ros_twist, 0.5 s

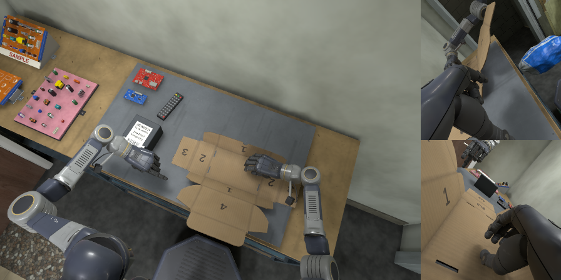R 533 -47 896, 0 51 -86, 1 86 51, 19, tips 15 31 123, 21 65 125, 4 65 125, -12 65 122, -28 67 109. L 370 300 945, -2 -34 -94, 6 94 -34, 71, tips 20 11 123, 15 -106 124, 6 -43 77, -10 -40 67, -22 -39 62. Base. Camera 196 -1 1949, 35 14 -93, 37 -93 0

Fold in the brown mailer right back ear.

right_twist: {linear: {x: 0.000, y: 0.000, z: 0.000}, angular: {x: 0.00, y: 0.00, z: 0.00}}
right_gripper: {position: 0.049}
right_thumb: {thumb_x: 0.000, thumb_y: 0.000, thumb_z: 0.000}
right_index: {index_x: 0.000, index_y: 0.000, index_z: 0.000}
right_middle: {middle_x: 0.000, middle_y: 0.000, middle_z: 0.000}
right_ring: {ring_x: 0.000, ring_y: 0.000, ring_z: 0.000}
right_little: {little_x: 0.000, little_y: 0.000, little_z: 0.000}
left_twist: {linear: {x: 0.007, y: -0.058, z: -0.025}, angular: {x: 0.43, y: 0.01, z: 0.21}}
left_gripper: {position: 0.072}
left_thumb: {thumb_x: -0.006, thumb_y: 0.000, thumb_z: 0.000}
left_index: {index_x: 0.000, index_y: 0.000, index_z: 0.000}
left_middle: {middle_x: 0.000, middle_y: 0.000, middle_z: 0.000}
left_ring: {ring_x: 0.000, ring_y: 0.000, ring_z: 0.000}
left_little: {little_x: 0.000, little_y: 0.000, little_z: 0.000}
cmd_vel: {linear: {x: 0.000, y: 0.000}, angular: {z: 0.000}}
